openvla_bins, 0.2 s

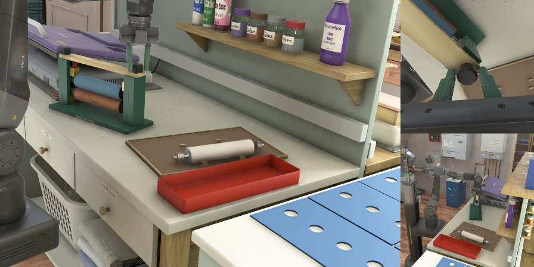R -187 -201 1546, -7 93 35, 97 -2 26, 39. Camera 570, 7 -93 -35

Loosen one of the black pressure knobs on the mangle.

128 128 128 128 129 129 0
